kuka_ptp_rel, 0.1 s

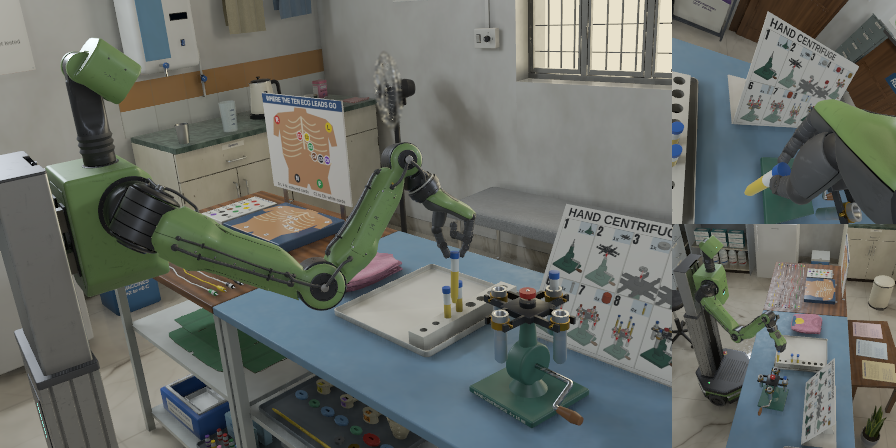R joints 52 22 88 -110 15, 618 -364 249, -9 -5 -99, 86 -51 -5, 6, tips 15 32 124, 16 60 125, 7 44 63, -10 42 57. Torso joints 679. Base. Camera -236 -1354 791, 48 81 -33, 84 -54 -10

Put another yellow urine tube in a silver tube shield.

PTP_REL {A1 1.63, A2 2.48, A3 -1.60, A4 -0.91, A5 0.77}
GRIP(0.0)
SET_middle({middle_x 0.1, middle_y 1.0, middle_z -0.4})
